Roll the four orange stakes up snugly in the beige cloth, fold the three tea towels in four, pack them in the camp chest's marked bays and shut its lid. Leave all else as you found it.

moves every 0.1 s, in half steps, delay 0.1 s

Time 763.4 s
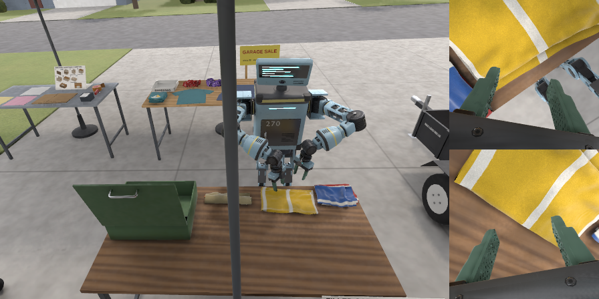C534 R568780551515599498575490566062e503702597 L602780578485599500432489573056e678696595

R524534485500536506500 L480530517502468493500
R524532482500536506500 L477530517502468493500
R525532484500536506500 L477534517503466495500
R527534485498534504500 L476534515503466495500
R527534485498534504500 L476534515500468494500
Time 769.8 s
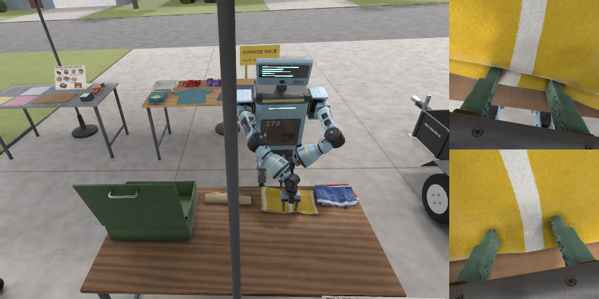C534 R583818542499600491600501492062e540729600 L588818589499600500400499510056e652720590

L500506500
R500506500500500500497
L500506500500500500497
R500508500500500500497 L500508500
L500508500500500500497
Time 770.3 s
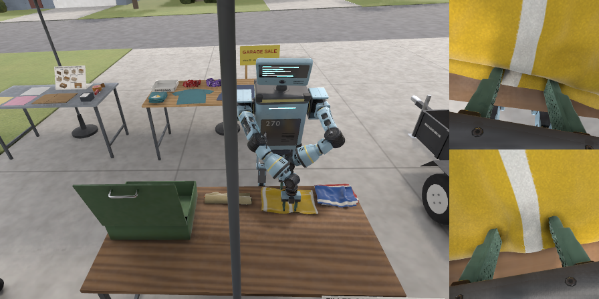C534 R583818542499600491600501492054e540729600 L588818589499600500400499510050e652720590

R498508501500500500497
L500508500502500499497
R500508500500500500497
L501506502500500500497
R500508500500500500497
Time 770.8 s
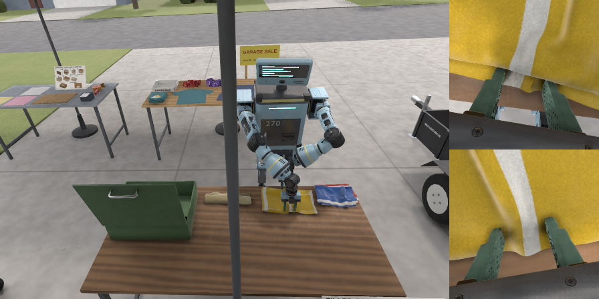C534 R583818542499600491600501492049e540729600 L588818589499600500400499510042e652720590

L503508500500500500497
R498508501500500500497
L503508500502500499497
R498508501500500500497
L500506500500500500497
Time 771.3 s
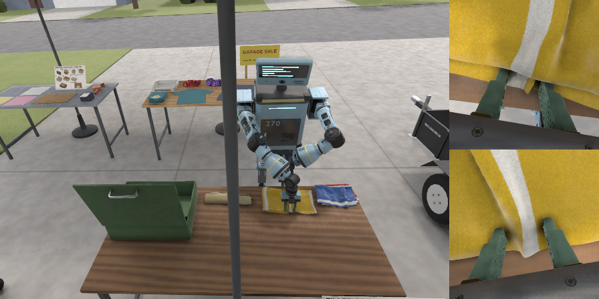C534 R583818542499600491600500492041e540729600 L588818589499600500400499510037e652720590

R500508500500500500497
L503508500500500500497
R500508500500500500497
L503506500502500499497
R498508501502500499497
